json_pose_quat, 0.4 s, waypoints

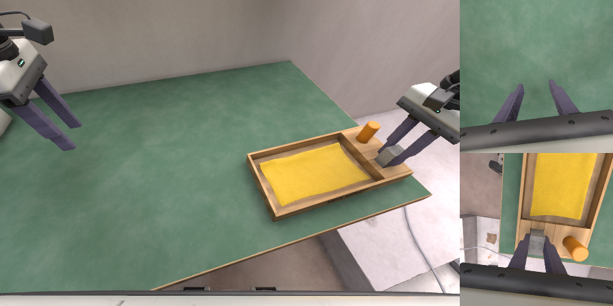R 437 -413 65, 0 0 -100, 96 29 0, 29. L 432 352 149, 1 0 -100, -96 -29 -1, 59. Base. Head 0 52. Camera 146 0 441, 62 0 -78, 0 -100 0
{"right": {"position": [0.437, -0.413, 0.065], "rotation": [0.002, -0.595, -0.804, 0.000], "gripper": 0.029}, "left": {"position": [0.432, 0.352, 0.149], "rotation": [0.003, -0.804, 0.595, -0.004], "gripper": 0.059}, "base": [0.000, 0.000, 0.000], "head": [0.001, 0.901]}

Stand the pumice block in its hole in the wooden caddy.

{"right": {"position": [0.436, -0.413, 0.055], "gripper": 0.019}}
